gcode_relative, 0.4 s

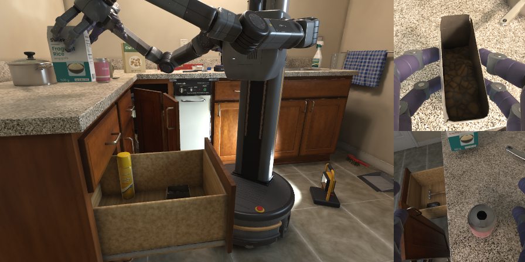R 505 -549 706, 59 57 -57, 62 -77 -15, 151, tips 22 -87 176, 22 87 176, -22 87 176, -22 -87 176. L 781 -329 654, 41 -60 -69, -82 -57 1, 43, tips 22 29 175, 22 -33 176, -22 -29 175, -22 33 176. Camera 1150 447 610, -77 -55 -33, -58 81 0

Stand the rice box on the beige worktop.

T2 G91 G1 X5.0 Y-5.0 Z-2.7 A0.0 B0.0 C0.0 S28.4
